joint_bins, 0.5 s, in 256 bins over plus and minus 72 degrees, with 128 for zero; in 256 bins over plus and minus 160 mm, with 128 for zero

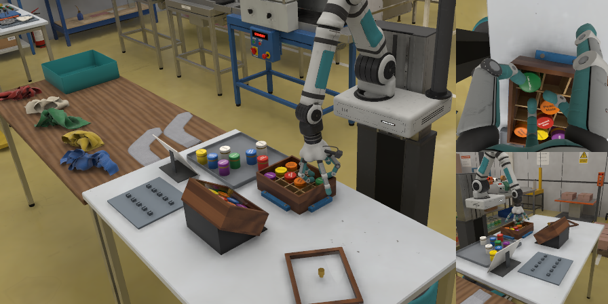R joints 0 22 135 12 27 40, 407 25 70, -7 9 -99, 63 -77 -12, 41, tips 0 -30 133, 100 -32 139, 16 23 133, -16 23 133, -100 -32 140. Torso joints 758. Base. Camera 1601 1039 1044, -55 -69 -48, -74 66 -10

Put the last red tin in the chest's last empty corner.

151 124 127 118 132 139 74 128 127 128 136 125 121 129 129 128 127 129 128 119 125 121 128 128 128 128
